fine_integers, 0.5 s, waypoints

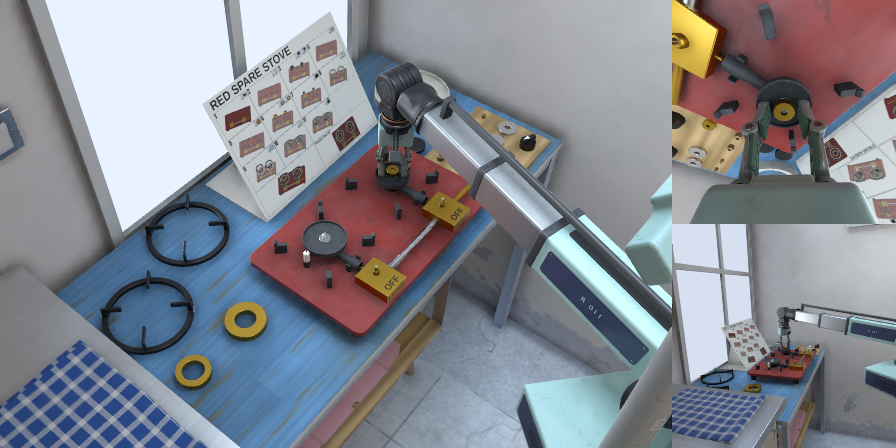R 697 342 100, 0 0 -100, 18 98 0, 36. Base. Camera -433 630 1241, 65 -9 -75, -14 -99 0
69735,34165,10011,-2774,-31277,9,3626,0,0,0

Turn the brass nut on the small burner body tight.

69748,34164,10018,-586,-31394,11,30,-19,7,0
